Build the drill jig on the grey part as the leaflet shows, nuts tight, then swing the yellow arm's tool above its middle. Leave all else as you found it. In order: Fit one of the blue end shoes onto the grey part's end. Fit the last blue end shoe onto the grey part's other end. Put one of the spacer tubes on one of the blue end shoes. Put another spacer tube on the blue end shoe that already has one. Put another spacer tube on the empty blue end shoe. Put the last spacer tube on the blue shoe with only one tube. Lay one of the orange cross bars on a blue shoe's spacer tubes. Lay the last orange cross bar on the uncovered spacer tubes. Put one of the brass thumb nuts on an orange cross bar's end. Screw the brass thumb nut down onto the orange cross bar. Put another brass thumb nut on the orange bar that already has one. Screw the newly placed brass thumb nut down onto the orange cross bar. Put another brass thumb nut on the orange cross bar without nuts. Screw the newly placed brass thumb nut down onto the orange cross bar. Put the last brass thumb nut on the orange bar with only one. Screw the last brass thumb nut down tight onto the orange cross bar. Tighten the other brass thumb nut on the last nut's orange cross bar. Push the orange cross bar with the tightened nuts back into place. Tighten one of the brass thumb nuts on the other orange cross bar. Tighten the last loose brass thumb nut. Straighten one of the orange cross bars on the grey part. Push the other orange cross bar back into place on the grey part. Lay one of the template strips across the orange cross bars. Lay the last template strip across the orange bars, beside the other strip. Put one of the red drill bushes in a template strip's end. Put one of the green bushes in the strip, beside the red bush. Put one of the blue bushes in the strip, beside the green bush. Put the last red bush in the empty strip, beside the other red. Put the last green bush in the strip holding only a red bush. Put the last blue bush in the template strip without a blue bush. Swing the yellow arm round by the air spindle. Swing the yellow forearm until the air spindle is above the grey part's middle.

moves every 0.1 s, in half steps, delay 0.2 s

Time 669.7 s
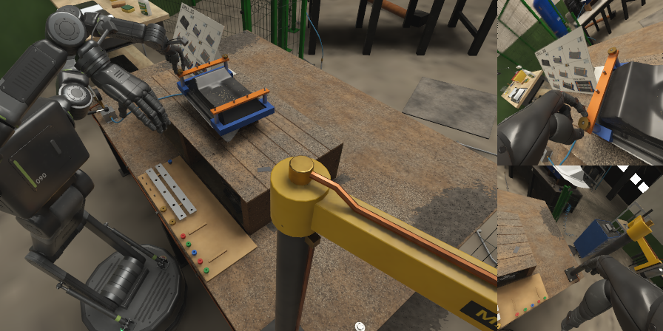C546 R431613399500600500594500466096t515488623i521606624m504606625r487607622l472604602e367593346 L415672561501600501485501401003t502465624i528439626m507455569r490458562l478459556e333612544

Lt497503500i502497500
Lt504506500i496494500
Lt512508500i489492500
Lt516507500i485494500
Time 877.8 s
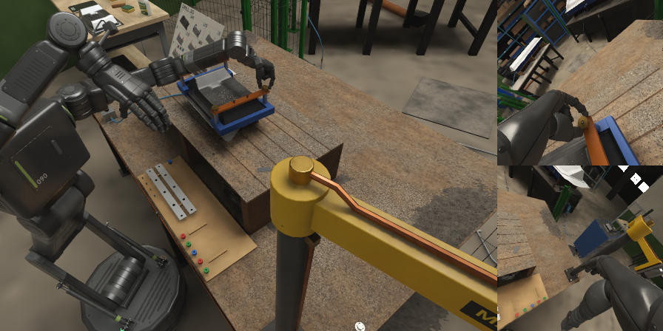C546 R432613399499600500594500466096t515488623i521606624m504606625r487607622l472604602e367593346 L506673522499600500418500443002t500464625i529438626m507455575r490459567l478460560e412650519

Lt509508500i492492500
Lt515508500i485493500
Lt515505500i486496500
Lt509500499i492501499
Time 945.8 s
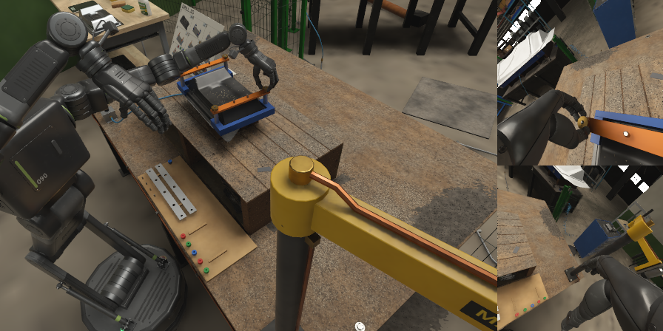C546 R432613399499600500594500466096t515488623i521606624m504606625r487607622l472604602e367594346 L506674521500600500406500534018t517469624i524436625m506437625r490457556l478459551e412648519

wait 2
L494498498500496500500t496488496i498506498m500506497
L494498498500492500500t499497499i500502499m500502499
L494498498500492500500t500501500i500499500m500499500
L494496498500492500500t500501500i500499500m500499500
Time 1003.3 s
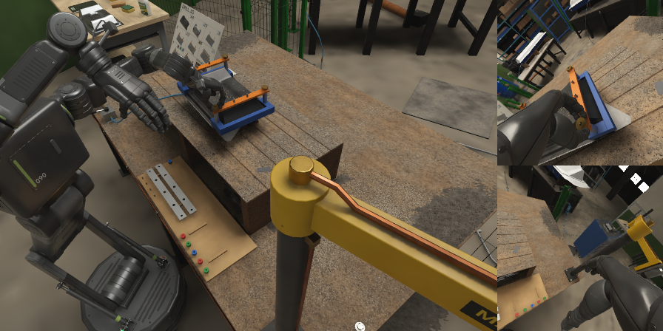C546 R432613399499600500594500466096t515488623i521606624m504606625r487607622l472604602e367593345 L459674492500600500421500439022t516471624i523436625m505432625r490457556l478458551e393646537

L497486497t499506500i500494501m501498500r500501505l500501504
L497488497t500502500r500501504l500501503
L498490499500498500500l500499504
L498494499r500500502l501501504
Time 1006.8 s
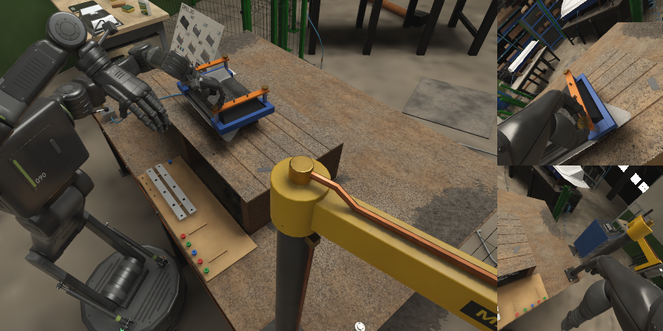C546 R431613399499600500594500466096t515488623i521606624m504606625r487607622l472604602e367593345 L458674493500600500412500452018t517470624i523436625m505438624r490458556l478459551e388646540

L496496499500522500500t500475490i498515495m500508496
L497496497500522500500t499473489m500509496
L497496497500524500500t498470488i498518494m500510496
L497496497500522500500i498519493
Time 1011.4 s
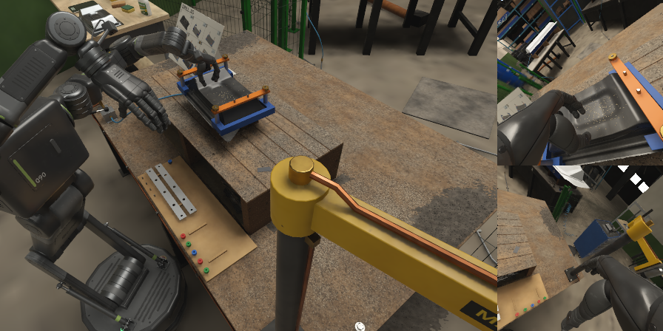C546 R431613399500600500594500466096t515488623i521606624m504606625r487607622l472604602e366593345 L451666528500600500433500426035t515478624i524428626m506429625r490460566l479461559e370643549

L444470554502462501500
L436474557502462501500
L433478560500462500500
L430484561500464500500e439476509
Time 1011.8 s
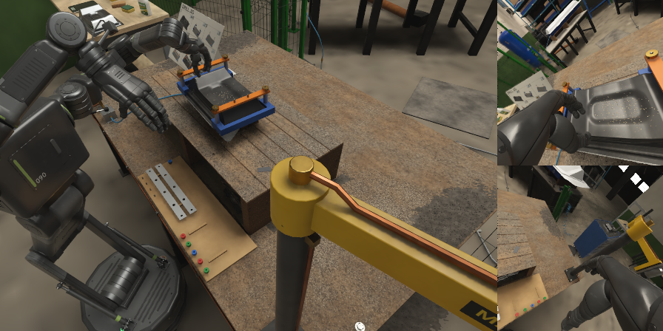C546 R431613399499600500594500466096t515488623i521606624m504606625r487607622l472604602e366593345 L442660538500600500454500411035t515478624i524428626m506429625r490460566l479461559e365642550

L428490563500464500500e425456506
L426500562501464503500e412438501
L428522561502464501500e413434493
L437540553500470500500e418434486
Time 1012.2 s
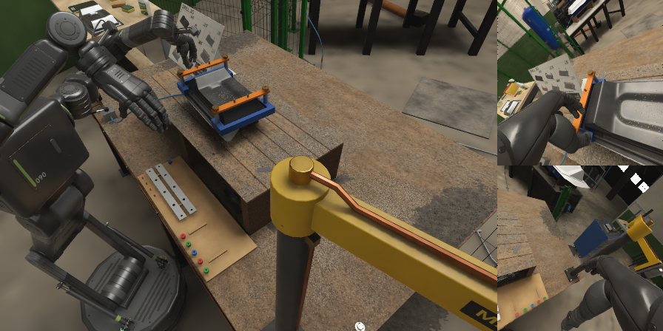C546 R431613399499600500594500466096t515488623i521606624m504606625r487607622l472604602e366593345 L428658552500600500479500402035t515478624i524428626m506429625r490460566l479461559e350634552

L457552535500480500500e442446485
L480546514500490500500e474464488
L495528502e491484495
Le499494497
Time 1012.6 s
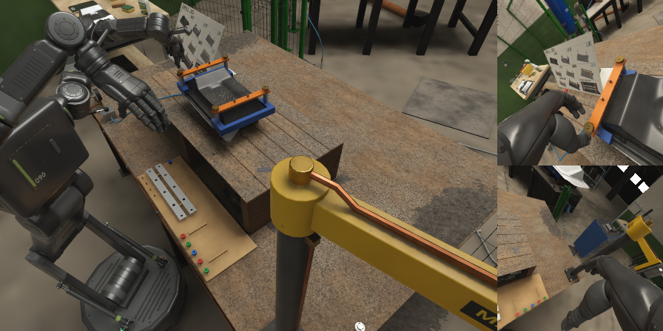C546 R431612399500600500594500466096t515488623i521606624m504606625r487607622l472604602e366593345 L417666561500600500497500400035t515478624i524428626m506429625r490460566l479461559e338623549

hold
hold
hold
hold
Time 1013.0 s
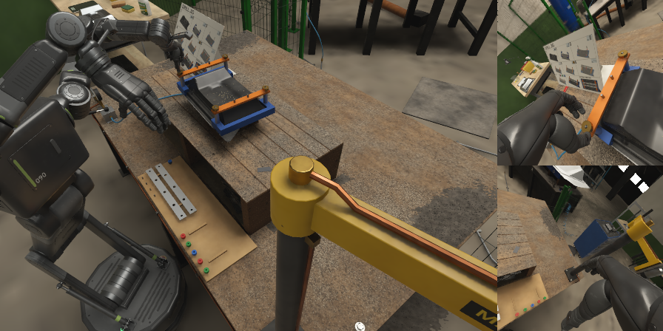C546 R431613399500600500594500466096t515488623i521606624m504606625r487607622l472604602e366593345 L416669562500600500498500400035t515478624i524428626m506429625r490460566l479461559e337622549

L501498496
L504500495
hold
L503498497
hold
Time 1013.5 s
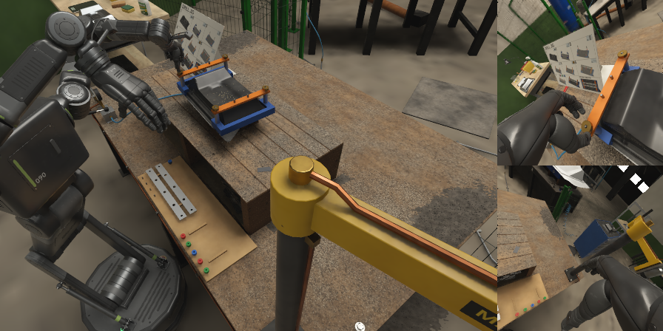C546 R431612399500600500594500466096t515488623i521606624m504606625r487607622l472604602e366593345 L417669561500600500498500400035t515478624i524428626m506429625r490460566l479461559e338623549

hold
L499498497
L495508496500494500500
L491518495502488501500
L493522495
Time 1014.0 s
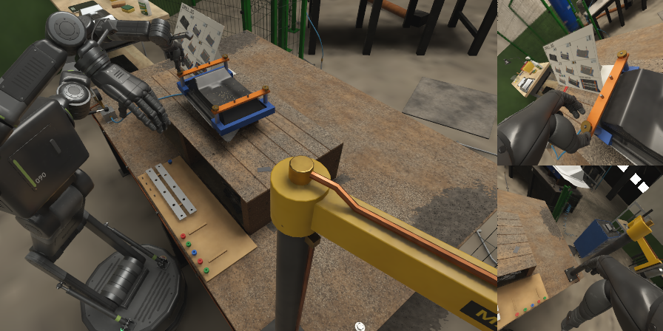C546 R431612399500600500594500466096t515488623i521606624m504606625r487607622l472604602e366593345 L417669561500600500499500400035t515478624i524428626m506429625r490460566l479461559e338623549

L499520497500496500500
L501510498
hold
hold
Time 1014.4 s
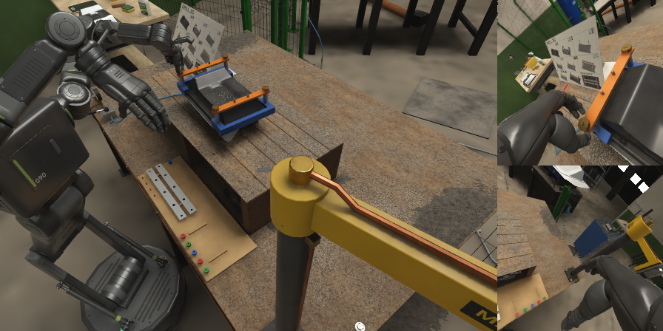C546 R431613399500600500594500466096t515488623i521606624m504606625r487607622l472604602e366593345 L416674561500600500504500400035t515478624i524428626m506429625r490460566l479461559e339623549

Lt500498500i500504499m501503500
Lt500492500i500507499m501508500
Lt500489500i500506500m500510500
Li500504500m500505500
Lt500502500i500504500
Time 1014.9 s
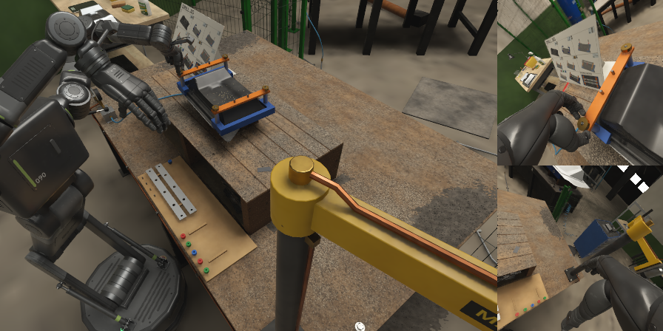C546 R431613399500600500594500466096t515488623i521606624m504606625r487607622l472604602e366593345 L416674561500600500504500400023t515473624i524434625m507436626r490460566l479461559e338623549

Lt500497499i500501500m500503499
Lt501489497i499504499m499507497r500500498l500500498
Lt502480494i499506498m499509496r500500497l501500497
Lt502478493i499508497m500509496r500500497
Lm500510496r500500497l501499497
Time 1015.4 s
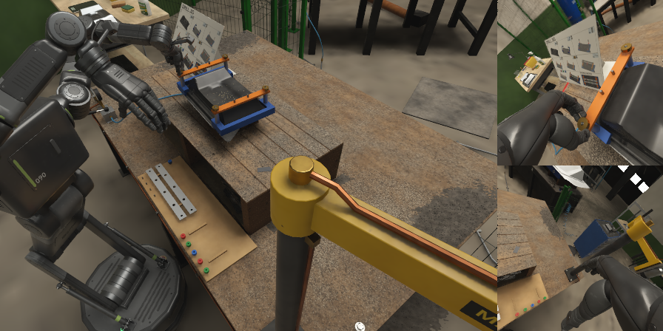C546 R431613399500600500594500466096t515488623i521606624m504606625r487607622l472604602e366593345 L416674561500600500504500400020t515472624i523437625m506438625r490460564l479461558e338623549

Lt502480494r500500497
Lr500500497l500500498
Lr500500497l500500498
hold
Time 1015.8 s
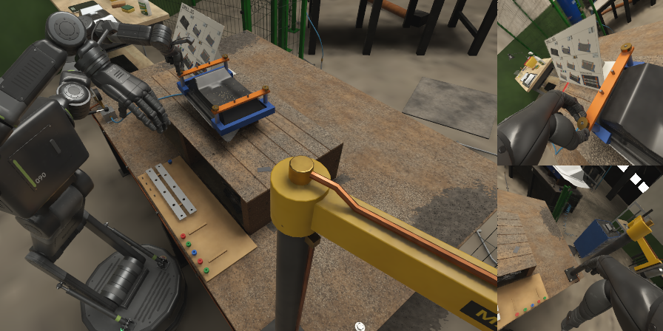C546 R431612399500600500594500466096t515488623i521606624m504606625r487607622l472604602e366593345 L416674561500600500504500400019t515471624i524438625m506438625r490460560l479460555e338623549

L501498498500506500500r500499497l500499498
L501498498500520500500
L501496496500532500500
L500496496500538500500r499499499l500499499
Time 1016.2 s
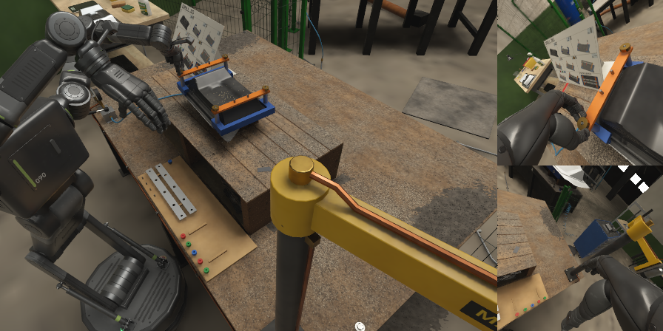C546 R431613399500600500594500466096t515488623i521606624m504606625r487607622l472604602e366593345 L416674561500600500498500400019t515471624i524438625m506438625r490459557l479459552e337623549

L501498496500536500500
L501498496500536500500
L501496496500536500500t500481494i498509498r500499499
L501496496500536500500
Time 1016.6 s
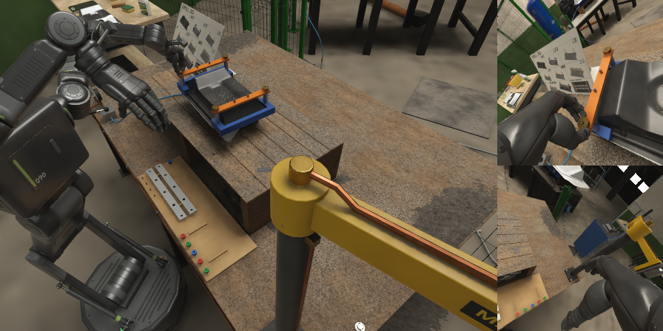C546 R431612399500600500594500466096t515488623i521606624m504606625r487607622l472604602e366593345 L416674561500600500473500404018t516471624i524437625m506438625r490458556l478458551e330622548

L501498498500536500500
L499498497500538500500
L500498496500536500500
L500498496500536500500
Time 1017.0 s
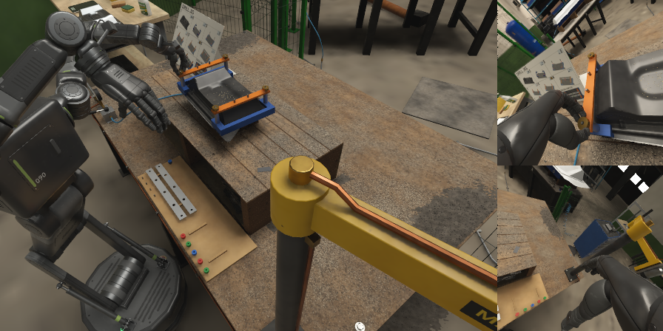C546 R431612399500600500594500466096t515488623i521606624m504606625r487607622l472604602e366593345 L416674561500600500449500414018t516471624i523437625m506438625r490457556l478458551e324623546

L500498496500536500500
L500498496500536500500
L500496496500536500500t499481494i499509497m500509497r500499500
L500498496500536500500
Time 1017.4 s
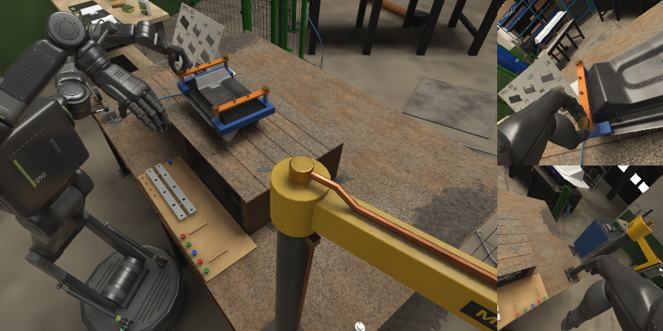C546 R431612399500600500594500466096t515488623i521606624m504606625r487607622l472604602e366593345 L416674561499600500429500430018t516471624i523437625m506438625r490457556l478458551e319625545

L499498497500536500500
L499498497500538500500e489526502
L499498497500536500500
L501498496500536500500
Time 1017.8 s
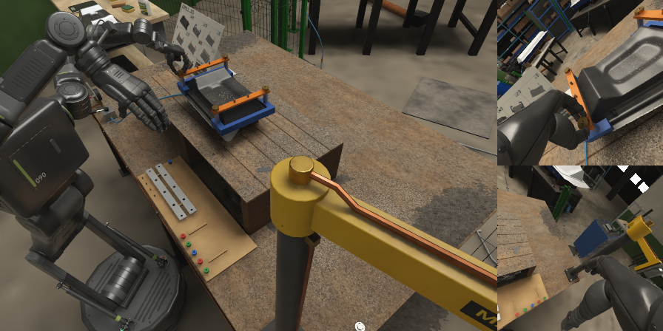C546 R431612399500600500594500466096t515488623i521606624m504606625r487607622l472604602e366593345 L416674561500600500413500450018t516470624i524436625m507437626r490457556l478458551e316629545

L501498496500536500500
L500498496500536500500
L500498496500536500500
L500498496500538500500
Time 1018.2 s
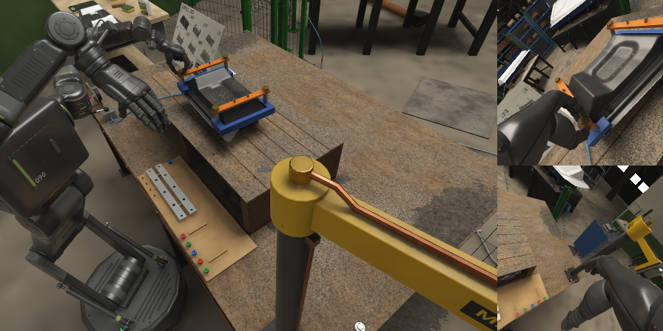C546 R431612399500600500594500466096t515488623i521606624m504606625r487607622l472604602e366592345 L416674561500600500404500474018t515470624i524437625m507437626r490457556l478458551e315633546

L501498496500538500500
L501498496499538502500
L500496496499536502500
L500498496500536500500
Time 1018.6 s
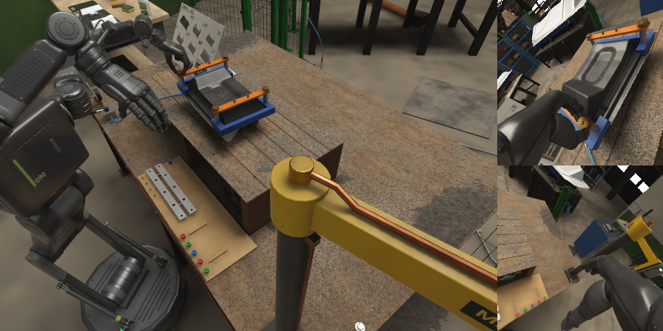C546 R431612399500600500594500466096t515488623i521606624m504606625r487607622l472604602e366592345 L416674561500600500400500500018t515470624i524437625m507437626r490457556l478458551e317638547

L500498496500528500500
L500496496500514500500
hold
hold
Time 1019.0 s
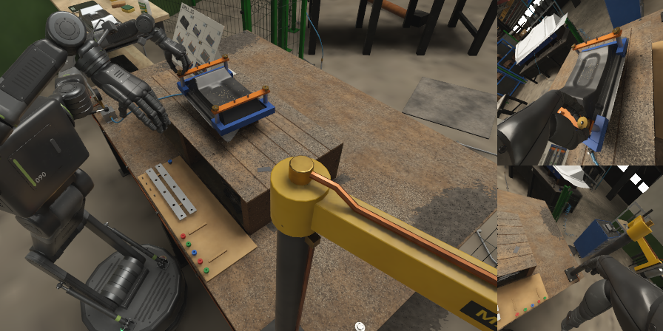C546 R431612399500600500594500466096t515488623i521606624m504606625r487607622l472604602e366592345 L416674561500600500402500519018t515470624i524437625m507437626r490457556l478458551e319641548

Lt500486496i499507498m499508497
Lt500495499i500502499m500503499
Lt500501500i500499500m500499500
Lt500501500i500499500
Lt500501500i500498500m500498500
Lt500502500i500498500m500498500
L501498498t500506500i500495500m500493499r500501501l500501501
Li500495500m500492499r500500503l501502503
Li500496500m500495499r500501504l501502505
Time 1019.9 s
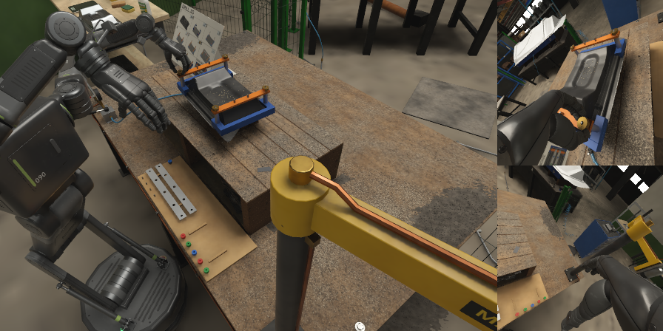C546 R431612399500600500594500466096t515488623i521606624m504606625r487607622l472604602e366592345 L415673561500600500402500519025t514474624i524433625m506433626r490457556l478458551e319641548

Lm500499500r500501503
Lt501500500r500503504
Lr500502504l500500502
Lr500502503
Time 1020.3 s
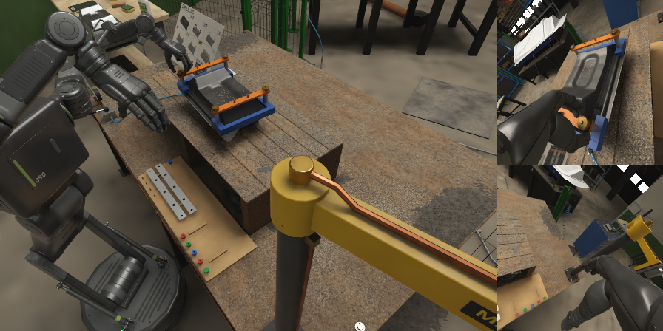C546 R431612399500600500594500466096t515488623i521606624m504606625r487607622l472604602e366592345 L415674561500600500402500519035t514478624i524429625m506427625r490458560l479461556e319641548

Lr500500502l500500502
Lr500500502
L501494498l500500502
L500488500500498500500
L501486498500486500500r500499501
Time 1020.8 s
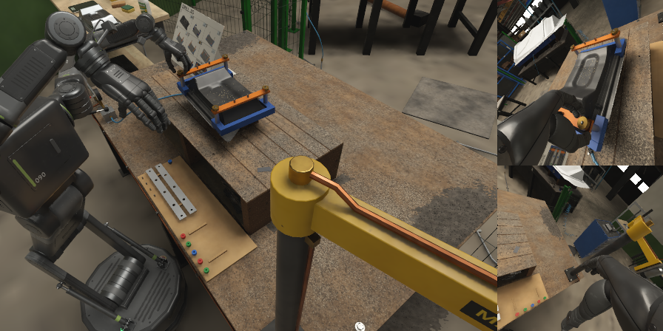C546 R431612399500600500594500466096t515488623i521606624m504606625r487607622l472604602e367592345 L415673561500600500402500519035t515478624i524428625m506428625r490460565l478461559e319641548

L501488496500474500500
L500492496502466501500
L499494497502464501500
L501498496500464500500
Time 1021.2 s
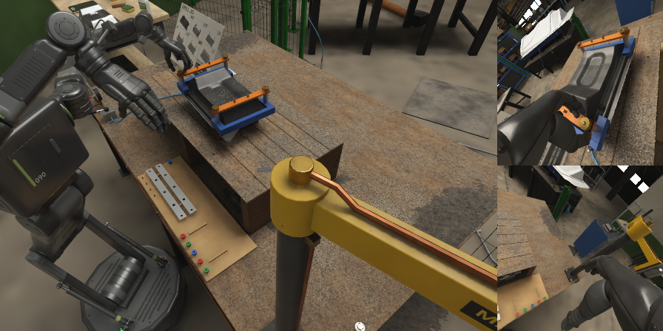C546 R431612399500600500594500466096t515488623i521606624m504606625r487607622l472604602e366592345 L415671561500600500400500503035t515478624i524428625m506428625r490460566l478461560e317638547

L503498497500462500500
L503498497500464500500e498478495
L501498496500464500500
L501498498500464500500
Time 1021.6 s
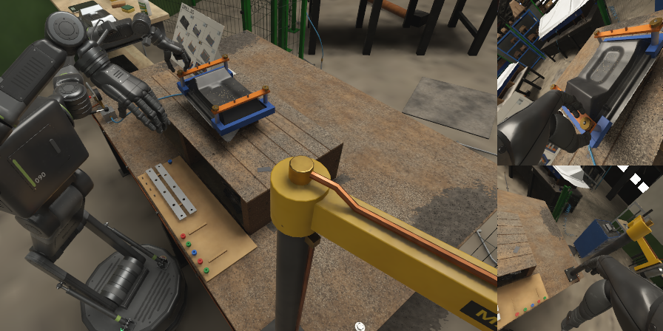C546 R431612399500600500594500466096t515488623i521606624m504606625r487607622l472604602e367592345 L415671561500600500403500478035t515478624i524428625m506428625r490460566l478461560e315632546

L501498498502462501500
L501498496502464501500
L501498496500464500500
L501498496500464500500e515484501
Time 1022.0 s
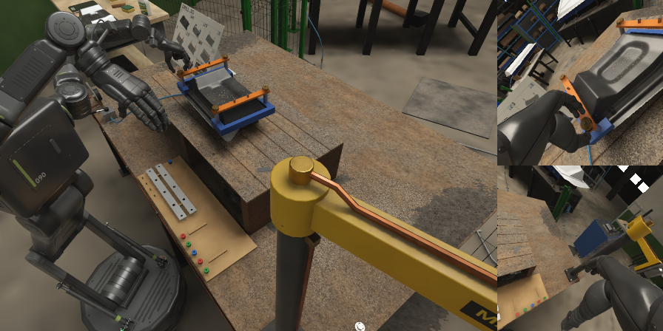C546 R431612399500600500594500466096t515488623i521606624m504606625r487607622l472604602e366593345 L415671561500600500411500453035t515478624i524428625m506428625r490460566l478461560e315627544

L501498496500464500500
L501498496500464500500
L501496498500464500500
L501498496500464500500
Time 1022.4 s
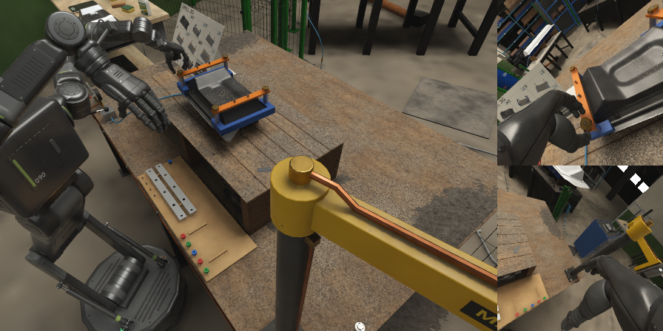C546 R431612399500600500594500466096t515488623i521606624m504606625r487607622l472604602e367592345 L415671561500600500426500433035t515478624i524428625m506428625r490460566l478461560e318624544

L503498497500464500500
L503498497502464501500
L501498498502464501500
L501498496500464500500
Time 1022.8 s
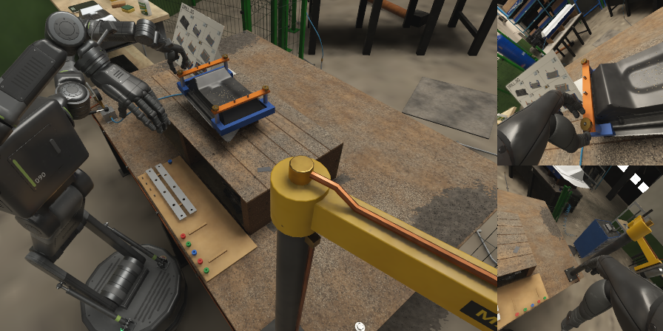C546 R431612399500600500594500466096t515488623i521606624m504606625r487607622l472604602e367592345 L416671561500600500446500416035t515478624i524428625m506428625r490460566l478461560e323620545

L501498496500464500500
L501498498500462500500
L501498498500464500500
L501498496500464500500
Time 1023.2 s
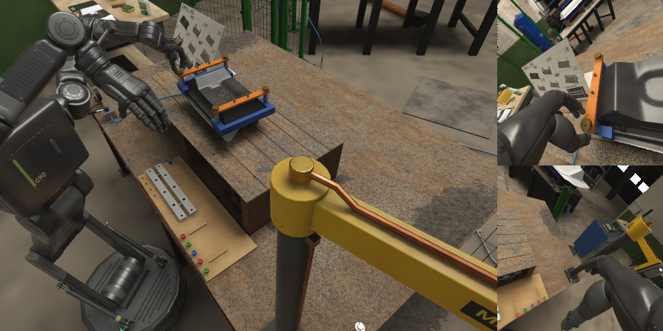C546 R431612399500600500594500466096t515488623i521606624m504606625r487607622l472604602e367592345 L416671561500600500469500405035t515478624i524428625m506428625r490460566l478461560e329618546

L501498496499464502500
L501498498501464503500
L501498498502466501500
L501498496500478500500
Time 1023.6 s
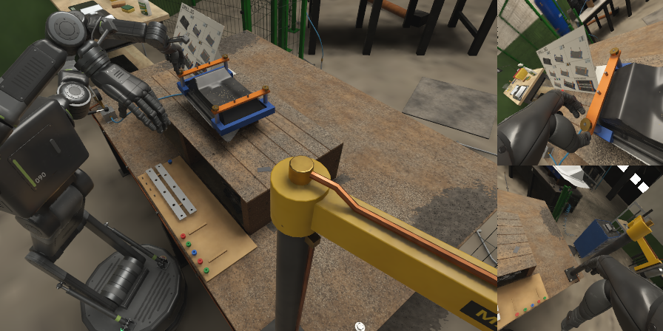C546 R431612399500600500594500466096t515488623i521606624m504606625r487607622l472604602e367592345 L416671561500600500494500400035t515478624i524428625m506428625r490460566l478461560e336617547

hold
hold
L499498497
hold
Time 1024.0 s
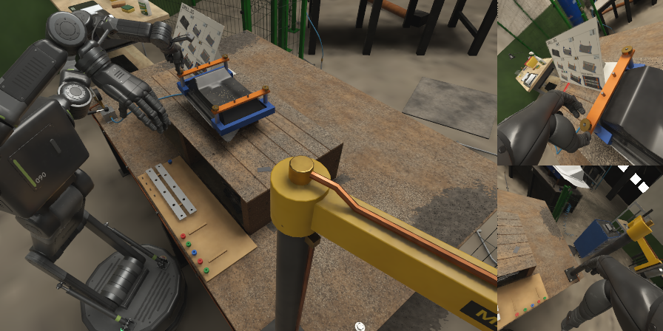C546 R431612399500600500594500466096t515488623i521606624m504606625r487607622l472604602e366592345 L416671561500600500504500400035t515478624i524428625m506428625r490460566l478461560e339617547

L499500497
L501504496
L501508496e503510503
L501510496
L499508497
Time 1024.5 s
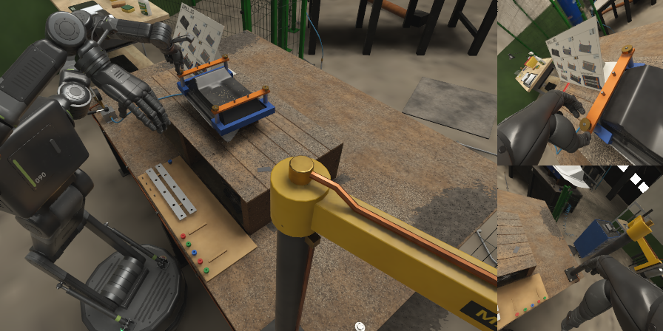C546 R431613399500600500594500466096t515488623i521606624m504606625r487607622l472604602e366593345 L416672561500600500504500400035t515478624i524428625m506428625r490460566l478461560e339618547

L499502497
hold
hold
Lt500495500i500505500m500506500
Lt500489500i500511500m500511500
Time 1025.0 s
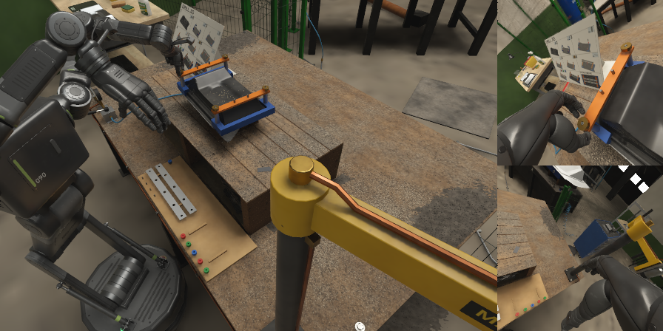C546 R431612399500600500594500466096t515488623i521606624m504606625r487607622l472604602e366593345 L416674561500600500504500400035t515478624i524428625m506428625r490460566l478461560e339619548

Lt500496500i500501500m500502500r500500499
Lt501491498i499503499m500503498r500500498l501500498
Lt501484495i499505498m500505497r500500497
Lt502481494i499508498m499508497r500500497l501500497
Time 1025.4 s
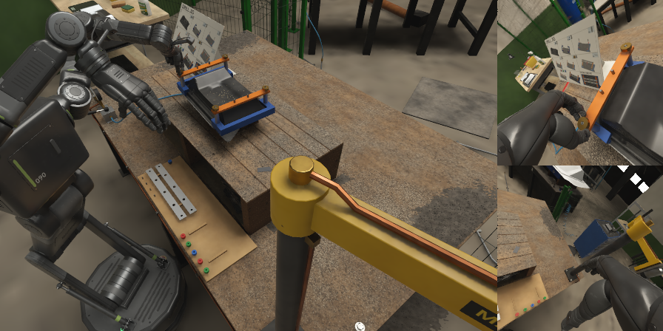C546 R431613399500600500594500466096t515488623i521606624m504606625r487607622l472604602e366593345 L416674561500600500504500400023t515472624i524434625m506434625r490460565l479461559e339619547

Lt501484495i499507498r500500497
Lt501483495i499508498m500509497r500500497l501500497
Lr500500497
Lt501482494i499508498r500500497l500500498
Lr500500497l500500498
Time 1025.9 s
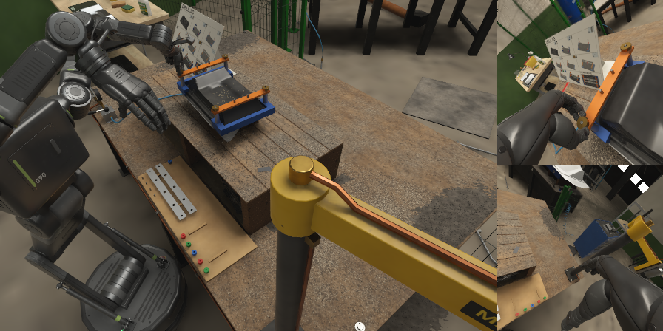C546 R431613399500600500594500466096t515488623i521606624m504606625r487607622l472604602e366593345 L416674561500600500504500400019t515469624i523436625m506436624r491460561l479461555e339619547

hold
Lr499499498l500499498
L501498498502502501500
L501498498502514501500
L501498498500528500500r500499499l500499499
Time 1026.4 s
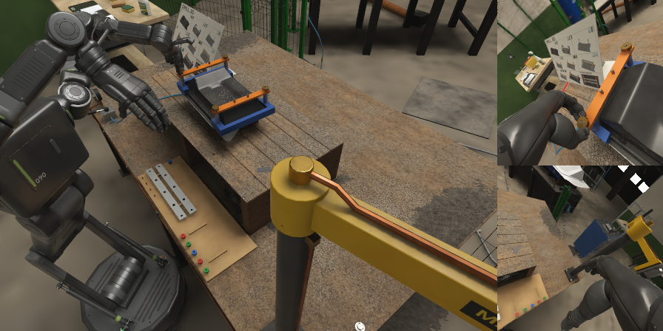C546 R431613399500600500594500466096t515488623i521606624m504606625r487607622l472604602e366593345 L416674561500600500504500400019t515469624i523436625m507436624r490459557l479460552e339619547

L499496497500536500500
L499496497500538500500
L500498496500536500500r500498499l500499500
L500498496500536500500
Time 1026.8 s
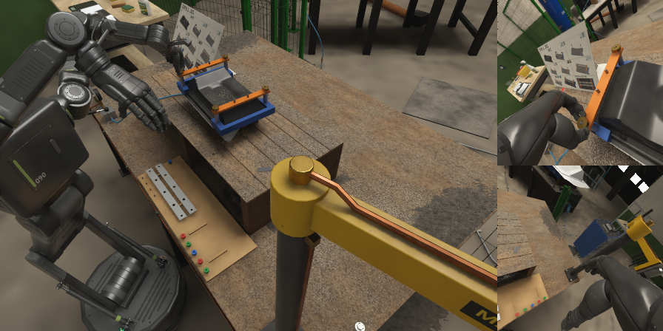C546 R431612399500600500594500466096t515488623i521606624m504606625r487607622l472604602e366593345 L416674561499600501485500401018t515469624i523436625m507436624r490458556l478459551e333618547

L500496496500536500500
L500498496500536500500
L501498496500536500500
L501496496500536500500
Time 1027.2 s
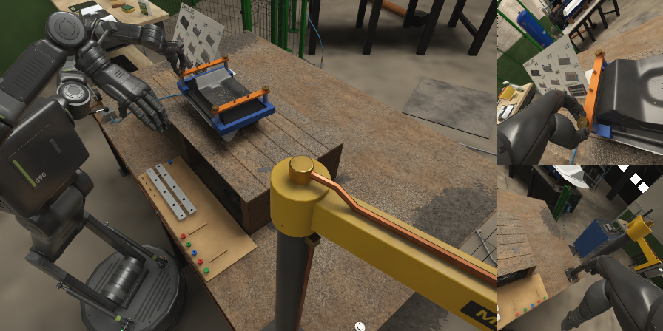C546 R431612399500600500594500466096t515488623i521606624m504606625r487607622l472604602e366593345 L416674561499600501460500408018t515469624i523436625m507435625r490457556l478458551e326619545

L499496497498536499500
L499498497498538499500
L499498497500538500500
L500496496500536500500
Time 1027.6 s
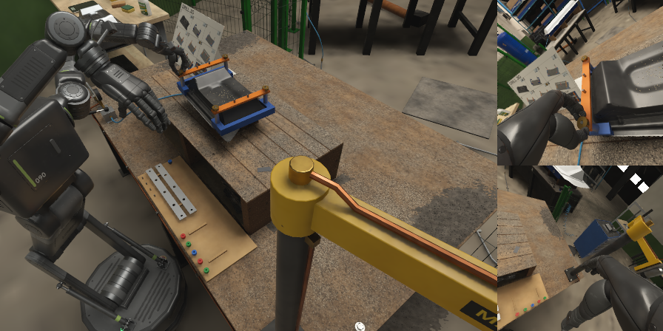C546 R431612399500600500594500466096t515488623i521606624m504606625r487607622l472604602e366593345 L415674561500600500438500421018t516469624i523436625m507435625r490457556l478458551e320621544

L501496496500536500500
L501498498500536500500
L499496497500536500500
L499496497500536500500
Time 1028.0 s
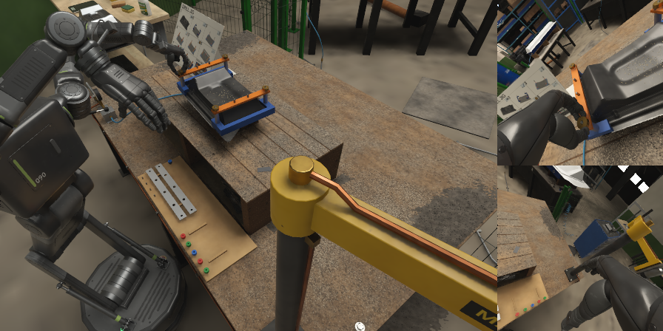C546 R431612399500600500594500466096t515488623i521606624m504606625r487607622l472604602e366593345 L415674561500600500420500440018t516469624i523436625m507436625r490457556l478458551e316624544

L501498498500536500500
L500498496500536500500
L500496496500536500500
L500498496500538500500
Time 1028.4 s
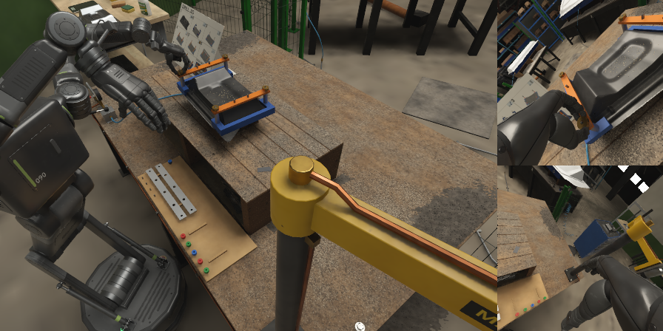C546 R431612399500600500594500466096t515488623i521606624m504606625r487607622l472604602e366593345 L415674561500600500408500462018t516469624i523436625m507435625r490457556l478458551e314628544

L500498496500538500500
L500496496500536500500
L500496496500536500500
L500496496500538500500
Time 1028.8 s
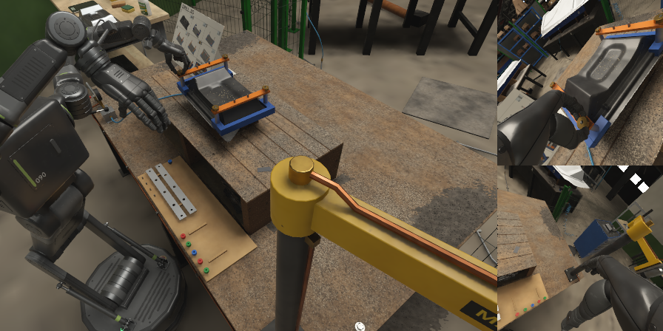C546 R431612399500600500594500466096t515488623i521606624m504606625r487607622l472604602e366593345 L415674561500600500401500487018t515469624i523436625m507435625r490457556l478458551e315633546

L499496497500536500500
L499496497500534500500t501484495m499510496
L500496496502522501500
hold
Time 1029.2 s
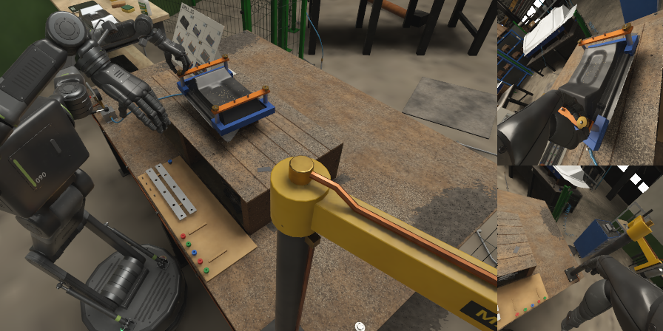C546 R431612399500600500594500466096t515488623i521606624m504606625r487607622l472604602e366593345 L415674561501600500401501512018t515469624i523436625m507435625r490457556l478458551e318638547

hold
L500496496499500502500t501487496i499506498m500507497
Lt500496499i500502499m500503499
Lt500501500i500499500m500499500
